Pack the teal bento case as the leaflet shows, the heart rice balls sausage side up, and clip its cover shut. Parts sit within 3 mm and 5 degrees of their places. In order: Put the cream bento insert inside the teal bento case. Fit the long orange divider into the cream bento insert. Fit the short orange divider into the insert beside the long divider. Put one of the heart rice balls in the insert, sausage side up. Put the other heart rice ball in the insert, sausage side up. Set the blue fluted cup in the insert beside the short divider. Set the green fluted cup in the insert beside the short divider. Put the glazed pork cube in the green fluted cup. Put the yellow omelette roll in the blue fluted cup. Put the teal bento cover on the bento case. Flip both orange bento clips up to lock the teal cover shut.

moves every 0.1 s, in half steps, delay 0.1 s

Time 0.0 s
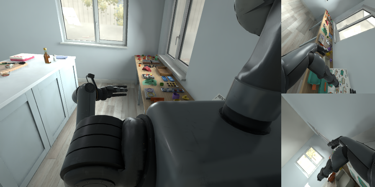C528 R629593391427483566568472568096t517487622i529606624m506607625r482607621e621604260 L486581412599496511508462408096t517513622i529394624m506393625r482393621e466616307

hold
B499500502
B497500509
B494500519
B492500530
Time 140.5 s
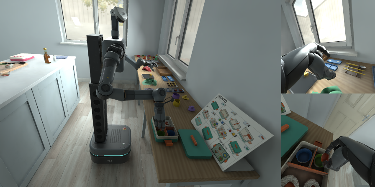C528 R547645416511599499490500401014t517525623i525566625m506544572r487540565e454593430 L556617646567574504452547426037t517491624i527417625m506456574r487460567e435573665

hold
hold
hold
R500500503499506499500
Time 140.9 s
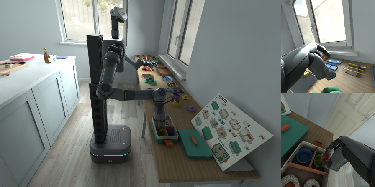C528 R547645416511599499490500401014t517525623i525566625m506544572r487540565e454594430 L556617646567574504452547426037t517491624i527417625m506456574r487460567e435573665

R502504504499510499500
R503518503499508499500
R501530501499506499500
R499532501
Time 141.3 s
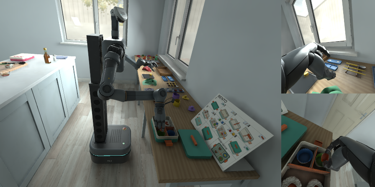C528 R548648417511599498484499401014t517525623i525566625m506544572r487540565e456595431 L556617646567574504452547426037t517491624i527417625m506456574r487460567e435573665

R500526500
R500522500
R500518500
R500510500
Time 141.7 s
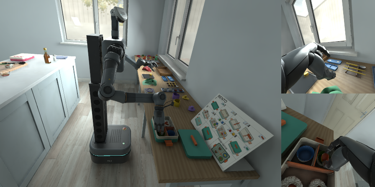C528 R548653417512599497483499401014t517525623i525566625m506544572r487540565e456597432 L556617646567574504452547426037t517491624i527417625m506456574r487460567e435573665

Rt500502500
Rt500501500i500500499
Rt500499501i500503500m500500502r500500501
Rt500497500i500504500r500500502
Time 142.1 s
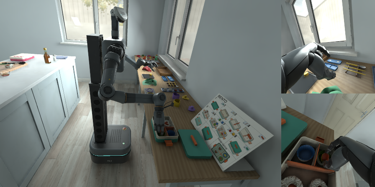C528 R548654417512599497483499401014t516525623i525567625m506544573r487540565e456598433 L556617646567574504452547426037t517491624i527417625m506456574r487460567e435573665

Ri500504500m500500502
Rt500497500
hold
Rt500499500
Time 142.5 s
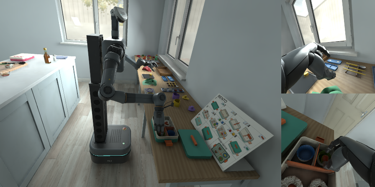C528 R548654417512599497483499401019t516522623i526571625m506544575r487540567e456597433 L556617646567574504452547426037t517491624i527417625m506456574r487460567e435573665

R500498500
R500492500
R500488500
R500490500
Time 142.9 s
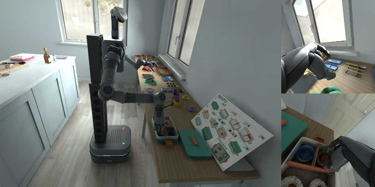C528 R548653417512599497483499401020t516521623i526571625m506544575r487540567e456597433 L556617646567574504452547426037t517491624i527417625m506456574r487460567e435573665

hold
hold
hold
R500482500499498501500t501505500i500495500
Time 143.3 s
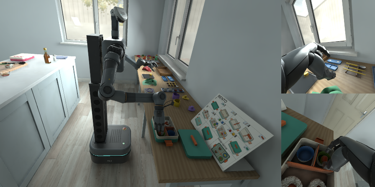C528 R548652417512599497483499401020t516521623i526571625m506544575r487540567e456597432 L556617646567574504452547426037t517491624i527417625m506456574r487460567e435573665

R500466500499496501500t500511500i499490500e498486487
R500474500499486501500t500512500i499489500e492478482
R497492500499474504500t500501500i500499500
R497500500498460506500t501500500i500499500m500500499r500500499
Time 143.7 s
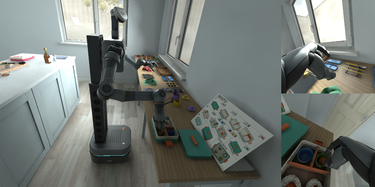C528 R548648417510599497491498400005t516531623i525562625m506544575r487540567e455595430 L556617646567574504452547426037t517491624i527417625m506456574r487460567e435573665

R499500499498452506500t500503500i499496500m500500501r500500501
R499498499496448507500t500504500i500495500r500500501
R499498499496448507500t500505500m500500501e473450476
R499500499499452507500t500501500i500498500m500500499r500500499
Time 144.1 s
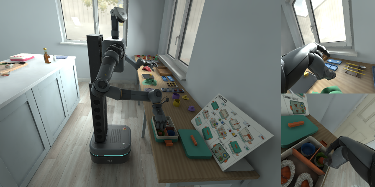C528 R547647417506600497527496404002t517533624i525559625m506544575r487540567e449587426 L556617646567574504452547426037t517491624i527417625m506456574r487460567e435573665

R499500499500460506500t500501500i500499500r500500499
R499500499500472503500t500501500
R500500500499482501500
R500500500500490500500m500500501
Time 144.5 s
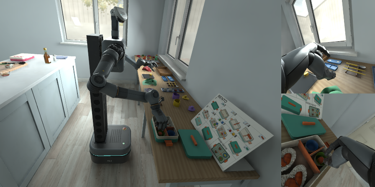C528 R547648416503600498550496413000t517534624i524558625m506544574r487540566e445579422 L556617646567574504452547426037t517491624i527417625m506456574r487460567e435573665

hold
hold
hold
R500500500500494500500
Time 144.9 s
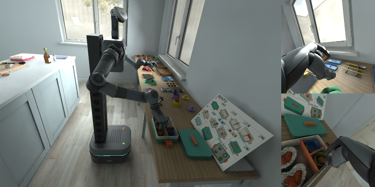C528 R547648416503600498554496416000t517535624i524558625m506544575r487540566e445578422 L556617646567574504452547426037t517491624i527417625m506456574r487460567e435573665

R500500500500488500500
R499500499500488500500
R499500499500490500500
R500510500500494500500
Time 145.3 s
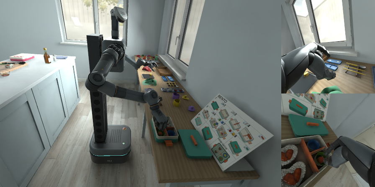C528 R547648416503600498560497420000t517535624i524558625m506544575r487540566e444576422 L556617646567574504452547426037t517491624i527417625m506456574r487460567e435573665

R500524500e506504500
R500530500
R500528500
R500524500
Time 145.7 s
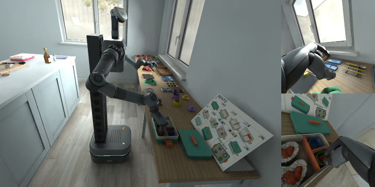C528 R547652416503600498561497421000t517535624i524558625m506544575r487540566e444577422 L556617646567574504452547426037t517491624i527417625m506456574r487460567e435573665

R500518500
R503508500
R503504500
R504502498
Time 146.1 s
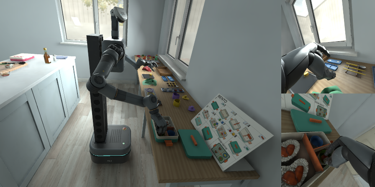C528 R547655416503600498561496421000t517535623i524558625m506544575r487540566e445579423 L556617646567574504452547426037t517491624i527417625m506456574r487460567e435573665

Rt500499500i500501500
R503496497
R501490499
R500484500
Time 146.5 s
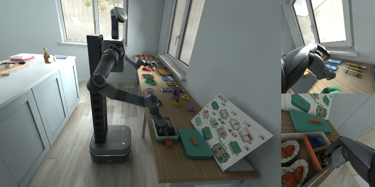C528 R548655416503600498561497421000t517534623i525558625m506544575r487540566e445579423 L556617646567574504452547426037t517491624i527417625m506456574r487460567e435573665

R500482500
R500486500
hold
hold
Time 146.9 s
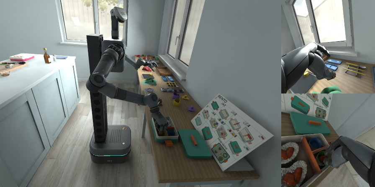C528 R548652416503600498561497421001t517534623i525559625m506544575r487540566e445578422 L556617646567574504452547426037t517491624i527417625m506456574r487460567e435573665

hold
R500500500500494500500
R497500500500490500500
R497500500500488500500
